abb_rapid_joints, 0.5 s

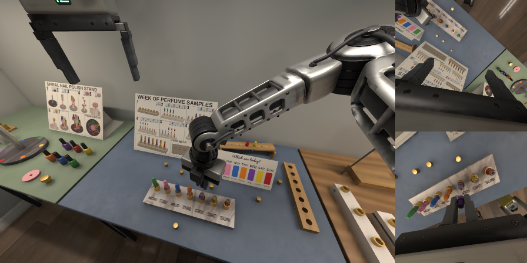R joints 107 22 -120 119 -86 62 130, 332 -62 153, 0 0 -100, -61 -79 0, 15. L joints 128 29 -96 83 -59 106 -123, 431 130 462, 0 0 -100, 0 100 0, 110. Torso joints 445. Base. Camera 124 -13 548, 76 -12 -64, -16 -99 0
T_ROB_R: MoveAbsJ [107.5,22.0,-119.8,119.5,-86.2,62.5,129.9], vmax, fine, tool0;
T_ROB_R: g_MoveTo 14.8;
T_ROB_L: MoveAbsJ [127.5,29.0,-96.1,82.8,-58.5,106.0,-123.5], vmax, fine, tool0;
T_ROB_L: g_MoveTo 110.0;
Set_torso [445.2];
Set_base [0.0,0.0,0.0];

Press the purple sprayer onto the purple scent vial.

T_ROB_R: MoveAbsJ [102.7,20.3,-122.9,117.4,-92.0,59.6,131.9], vmax, fine, tool0;
T_ROB_R: g_MoveTo 0.0;
Set_base [-0.1,0.0,0.0];
